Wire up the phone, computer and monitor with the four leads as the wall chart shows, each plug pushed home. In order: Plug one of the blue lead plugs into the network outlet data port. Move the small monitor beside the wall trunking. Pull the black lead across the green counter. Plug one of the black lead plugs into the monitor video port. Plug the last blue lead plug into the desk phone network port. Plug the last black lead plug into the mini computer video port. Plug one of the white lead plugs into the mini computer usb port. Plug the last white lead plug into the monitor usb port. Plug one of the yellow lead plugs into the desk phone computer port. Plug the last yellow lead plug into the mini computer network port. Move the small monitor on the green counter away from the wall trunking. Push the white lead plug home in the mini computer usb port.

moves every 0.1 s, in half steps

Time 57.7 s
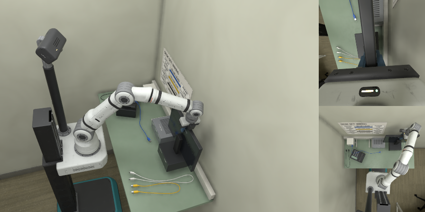C545 R565788495491598519594502535022e477719489

R512488507
R505486504
R497494501499500502500
R494504500
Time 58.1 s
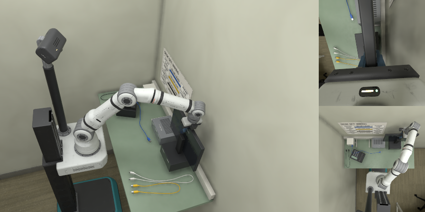C545 R568790496492598519594501535022e479721489

R494510498
R492506497499500504500
R492496497
hold
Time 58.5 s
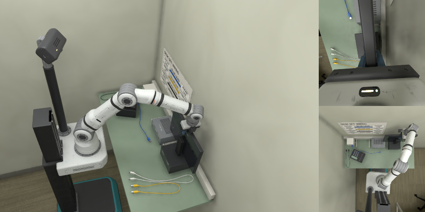C545 R568796496493598519594500535022e480721489

hold
R494480498
hold
hold
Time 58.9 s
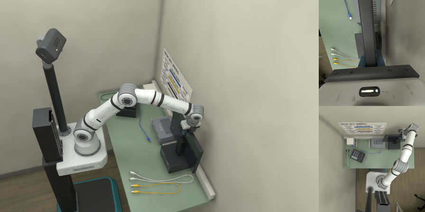C545 R568796496493598520594500535022e480721489

R492478499
R488476498
hold
hold
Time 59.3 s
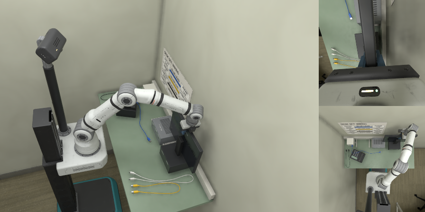C545 R567796496493598520594500535022e479720489

hold
hold
R494484500
R492488499
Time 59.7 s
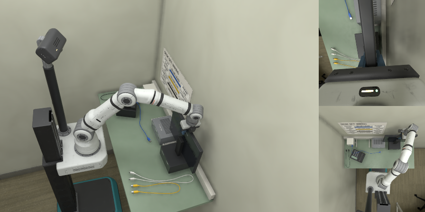C545 R567796496493598520594500535022e479720489

hold
hold
hold
R494498500500500500538
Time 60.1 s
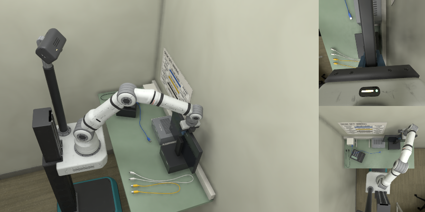C545 R567796496493598520594499535022e479720489

hold
R497496501
R500500500
R500480500
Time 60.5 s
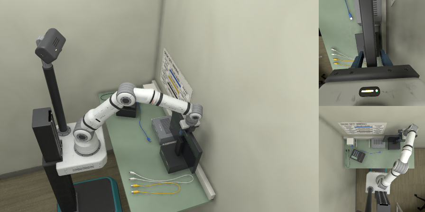C545 R566795496493598520594499535053e479720489

R498454499499500502500
R498440499
R498440499
R498440499
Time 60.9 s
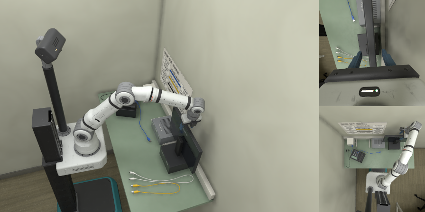C545 R566782496493598519594500535060e478719490

R498442499
R500464500
hold
hold
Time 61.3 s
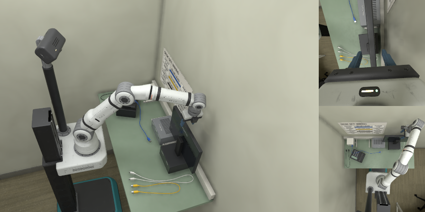C545 R566776496493598519594500535060e477719490

hold
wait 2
R503500499
R504500500
R504500500
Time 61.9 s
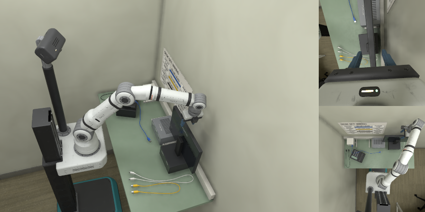C545 R567776496493598519594500535060e478720489

hold
hold
hold
B494500500
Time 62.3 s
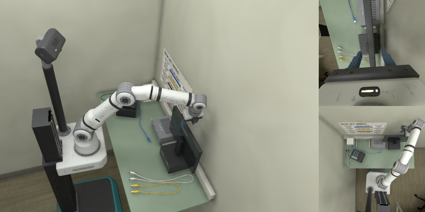C545 R567776496493598519594500535060e478720489

B482500500
B470500500
B462500500
B460500500
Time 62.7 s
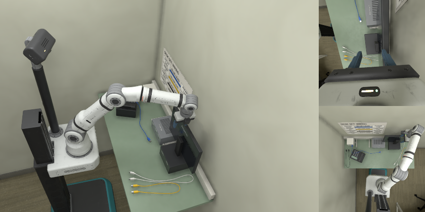C545 R553776492493598519594500535060e467720486

B465500500
B475500500
B488500500
hold
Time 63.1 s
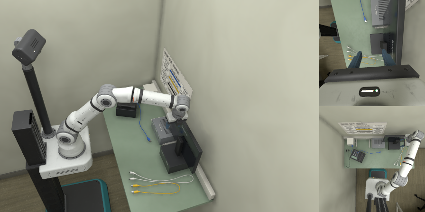C545 R545776490493598520594500535060e457720483

hold
hold
hold
R500500500
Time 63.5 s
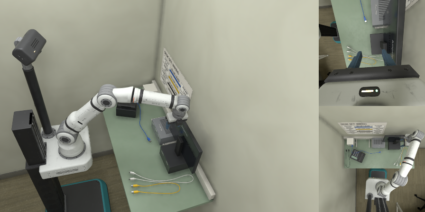C545 R545776490493598519594500535060e456720483

hold
hold
hold
R466502506500500500466
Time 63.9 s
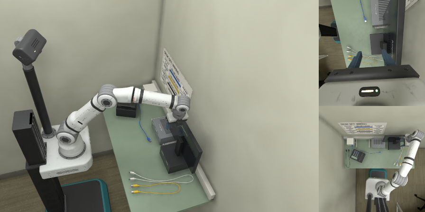C545 R545777490493598519594500535060e456720483

R431506515502500501500
R413506538
R418512561504500501500
R427518576
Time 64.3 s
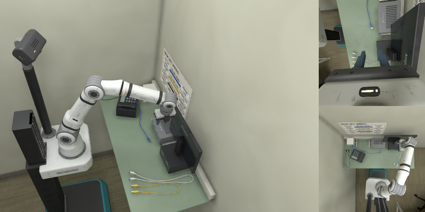C545 R527779500492597522594500535033e441710486

R429518578504500501500
R426514579504500501500
R426514579504500501500
R430516581504500501500
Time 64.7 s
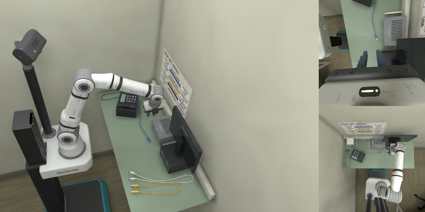C545 R511783518492597524594500535026e428704490

R430516581504500501500
R428516580503500503500
R428516580505500504500
R430516581506498502500
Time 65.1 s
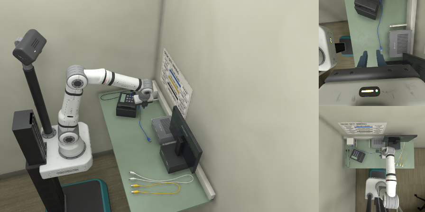C545 R495787536490596526594500535026e418702493

R428516580
R428516580504500501500
R430516581506500502500
R430514581506500502500
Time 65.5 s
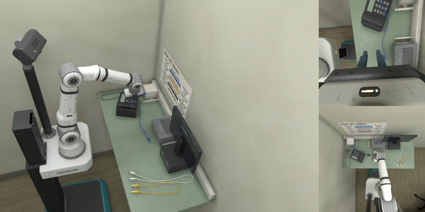C545 R480791553489595529594500535026e411700494

R428516580
R428516580504500501500
R430516581506500502500
R430516581506500502500
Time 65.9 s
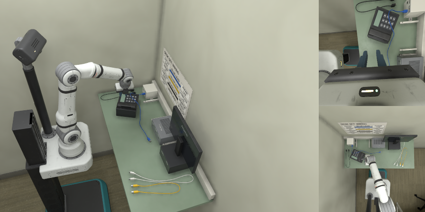C545 R464794571488594531594500535026e407700496

R429516583506500502500
R429516583
R431516583504500501500
R431516583506500502500
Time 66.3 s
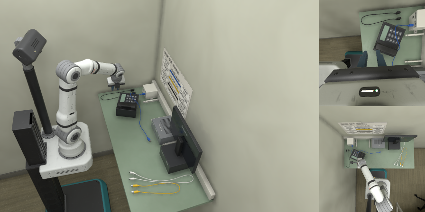C545 R448798589488593533594500535026e407701501

R429516583506500502500
R429516583506500502500
R429516583
R431516583504500501500
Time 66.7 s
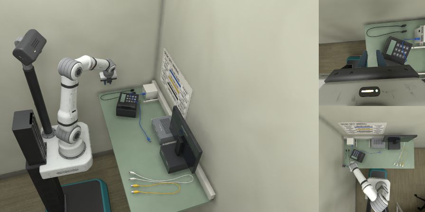C545 R432802606487592536594500535026e406702509

R431516583506500502500
R431518583506500502500
R435518585
R446520582504500501500
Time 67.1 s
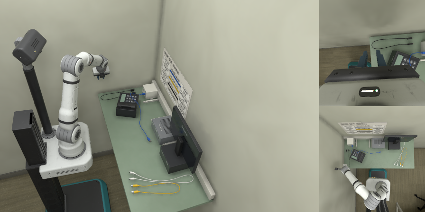C545 R417806624486591538594500535026e405706521

R458520574
R477514545
R494504517
hold
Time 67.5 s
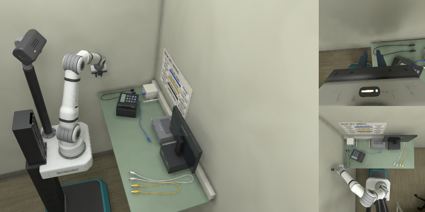C545 R413808632486591539594500535026e405709530

R503498499502500501500
hold
R500500500
hold
R500506500e500506500
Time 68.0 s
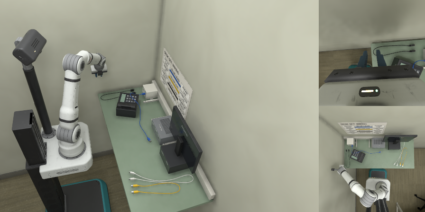C545 R413808632485591540594500535026e405709529

R500518500e500518500
R500530500e500530500
R500540500e499538502
R500550500e500542504
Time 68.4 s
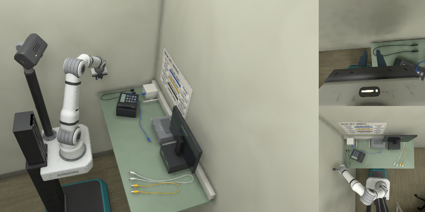C545 R413816632486591540594500535026e405715530

R500548500e500542504
R500542500e500540500
R500538500e501540498
R500538500e500540500
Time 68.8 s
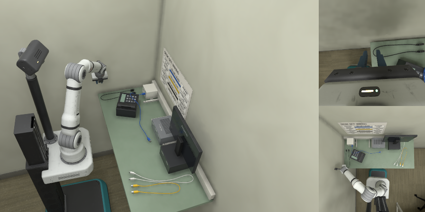C545 R413826632485591540594500535026e405724530

R500540500e500540500
R500538500e501540498
R500540500e500542500
R500540500e500542500
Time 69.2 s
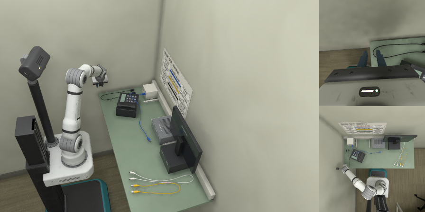C545 R413835632485591540594500535026e405733530

R500540500e500542500
R500540500e501540498
R500540500e500540500
R500540500e500540500
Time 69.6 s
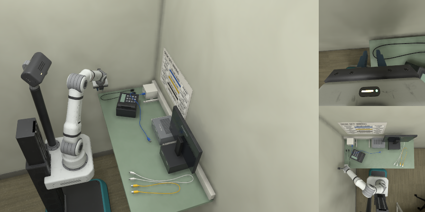C545 R413843632485591540594500535026e405742530

R500538500e501540498
R501532498e500538496
R500520500e498530493
hold
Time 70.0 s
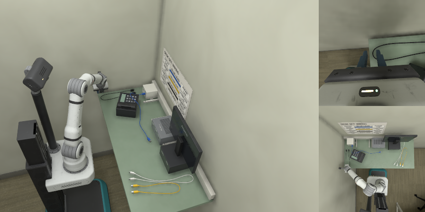C545 R413849632485591540594500535026e405750530

hold
hold
hold
hold
R499530504500500500494
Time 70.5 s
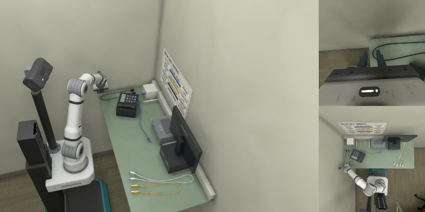C545 R413849632485591540594500535026e405750530

R499558508
R501562509
R500550506
R499536502
